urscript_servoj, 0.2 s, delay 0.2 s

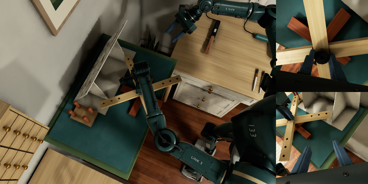R joints 84 65 -79 89 -64 55 -40, 568 -279 217, 43 61 -67, 82 -57 1, 51. L joints 80 0 -71 49 69 -98 -107, 577 13 118, 0 1 -100, 46 -89 -1, 32. Torso joints 468. Base. Camera 374 374 1117, 19 -32 -93, -87 -49 -2
servoj([1.4621, 1.1430, -1.3828, 1.5488, -1.1217, 0.9643, -0.6990]) # right
rq_move(138) # right
servoj([1.3910, 0.0011, -1.2314, 0.8524, 1.2038, -1.7102, -1.8661]) # left
rq_move(181) # left
set_torso([0.468])
set_base([0.000, 0.000, 0.0000])

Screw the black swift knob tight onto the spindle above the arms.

servoj([1.4632, 1.1415, -1.3824, 1.5460, -1.1212, 0.9665, -0.6991]) # right
servoj([1.4237, 0.0000, -1.3101, 0.8338, 1.2786, -1.6846, -2.7072]) # left
rq_move(255) # left
